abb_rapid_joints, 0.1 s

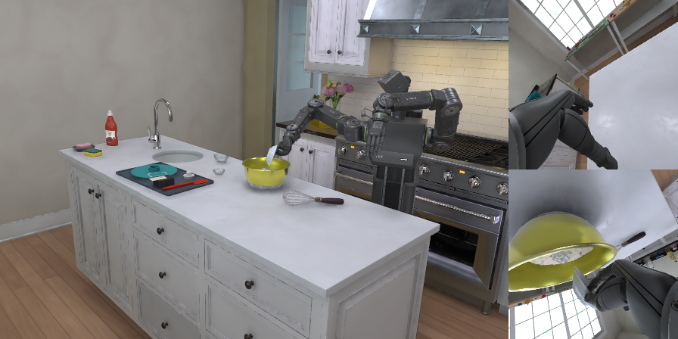R joints 69 130 -84 130 11 2 -41, 381 -522 174, 87 -48 8, 43 68 -59, 0, tips 14 37 103, 18 49 105, 1 46 102, -8 36 47, -18 35 43. L joints 134 6 -116 76 104 -68 66, 571 -34 275, 0 0 -100, -100 0 0, 81, tips 13 10 103, 18 -89 104, 3 -90 105, -11 -90 102, -24 -88 86. Torso joints 701. Base. Camera 2339 239 711, -87 -39 -29, -41 91 2
T_ROB_R: MoveAbsJ [68.7,130.0,-84.4,129.6,10.9,1.6,-41.0], vmax, fine, tool0;
T_ROB_R: g_MoveTo 0.0;
T_ROB_R: Set_thumb [13.7,36.8,103.5];
T_ROB_R: Set_index [17.7,48.5,104.9];
T_ROB_R: Set_middle [1.2,46.0,102.3];
T_ROB_R: Set_ring [-8.2,35.6,47.4];
T_ROB_R: Set_little [-18.2,34.8,42.8];
T_ROB_L: MoveAbsJ [134.2,6.0,-116.0,75.9,104.1,-67.7,65.5], vmax, fine, tool0;
T_ROB_L: g_MoveTo 80.6;
T_ROB_L: Set_thumb [12.7,10.3,103.3];
T_ROB_L: Set_index [17.7,-89.0,104.2];
T_ROB_L: Set_middle [3.3,-89.5,105.2];
T_ROB_L: Set_ring [-10.5,-90.1,102.1];
T_ROB_L: Set_little [-23.6,-87.9,85.7];
Set_torso [701.3];
Set_base [0.0,0.0,0.0];

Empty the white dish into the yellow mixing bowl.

T_ROB_R: MoveAbsJ [68.7,130.0,-84.4,129.5,11.1,1.9,-40.8], vmax, fine, tool0;
T_ROB_R: Set_thumb [19.5,63.5,88.0];
T_ROB_R: Set_index [16.6,32.2,97.3];
T_ROB_R: Set_middle [4.8,36.4,96.6];
T_ROB_R: Set_ring [-8.3,35.1,47.8];
T_ROB_R: Set_little [-17.7,34.0,43.6];
